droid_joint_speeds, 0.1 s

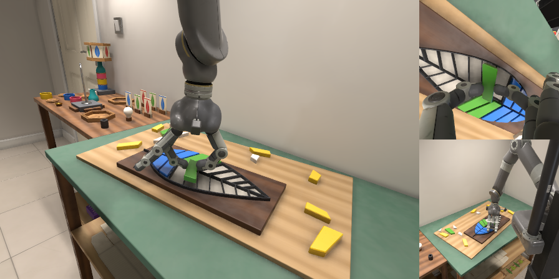R joints -15 51 8 115 -21 20 -132, 475 179 63, -4 1 -100, -95 31 5, 18, tips 0 -23 159, 30 119 162, 0 19 160, -30 106 171. Torso joints 890. Base. Camera 356 -275 339, 31 87 -39, 95 -31 6

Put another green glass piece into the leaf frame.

[0.00, 0.06, 0.00, -0.05, -0.01, -0.01, 0.01, 0.97, 0.000, 0.000, 0.000, 0.000, 0.000, 0.000, 0.000, 0.000, 0.000, 0.000, 0.000, 0.000, 0.000, 0.000, 0.000, 0.00]
